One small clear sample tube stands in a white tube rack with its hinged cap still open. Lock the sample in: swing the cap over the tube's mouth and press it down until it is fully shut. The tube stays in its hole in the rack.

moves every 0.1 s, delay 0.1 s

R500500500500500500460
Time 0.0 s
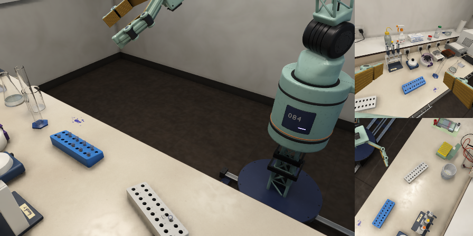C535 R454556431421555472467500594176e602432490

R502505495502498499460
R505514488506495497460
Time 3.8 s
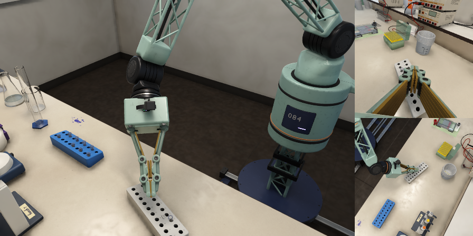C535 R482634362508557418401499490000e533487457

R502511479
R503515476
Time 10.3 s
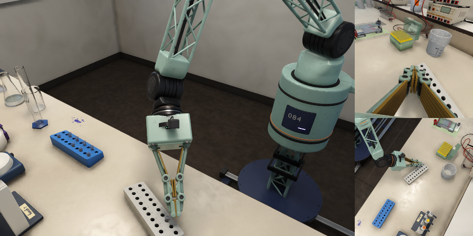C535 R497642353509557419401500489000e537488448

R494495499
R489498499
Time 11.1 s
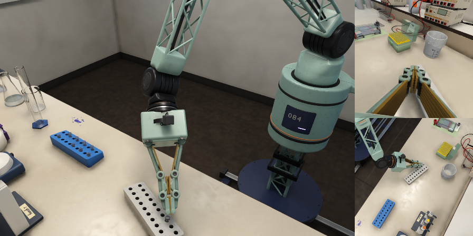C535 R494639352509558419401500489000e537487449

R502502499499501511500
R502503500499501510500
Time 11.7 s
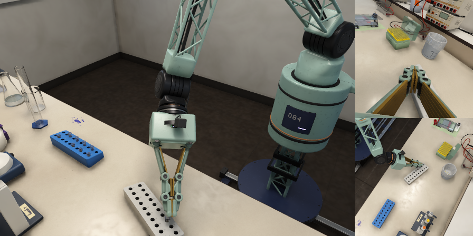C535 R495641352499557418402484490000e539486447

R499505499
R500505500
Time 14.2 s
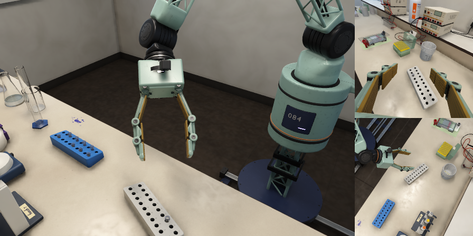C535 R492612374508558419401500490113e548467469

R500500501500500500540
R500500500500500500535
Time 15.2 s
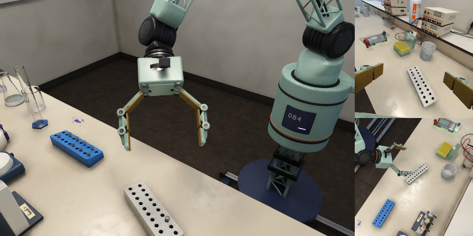C535 R492611375508558419401499490176e549466469

hold
hold
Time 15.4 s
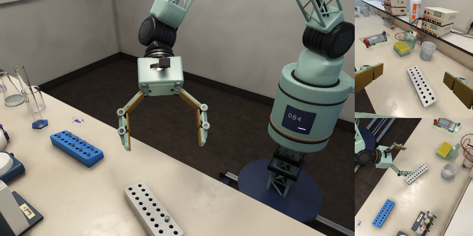C535 R491611375508558419401499490176e549466469

done
